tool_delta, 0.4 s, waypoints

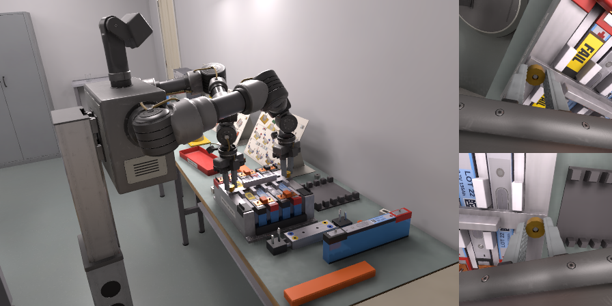R 185 599 1308, 0 100 0, 77 0 64, 25. L -41 600 1219, 0 100 0, 78 0 63, 25. Base. Camera 726, -3 36 93, 100 8 0

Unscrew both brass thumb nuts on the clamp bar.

R499500500500500442511 L499500500500500442511 B500500500
